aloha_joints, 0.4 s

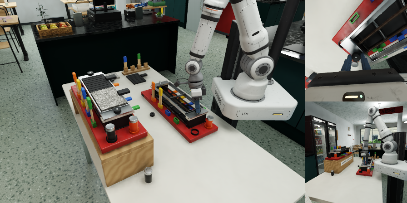R joints 85 22 147 26 23 167, 119 -256 126, 16 17 -97, -98 13 -13, 27. Torso joints 611. Base. Camera 937 -472 719, -83 -1 -56, -1 100 0
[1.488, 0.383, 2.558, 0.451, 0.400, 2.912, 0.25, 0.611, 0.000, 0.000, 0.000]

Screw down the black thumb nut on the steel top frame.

[1.488, 0.383, 2.558, 0.452, 0.399, 2.910, 0.35, 0.611, 0.000, 0.000, 0.000]
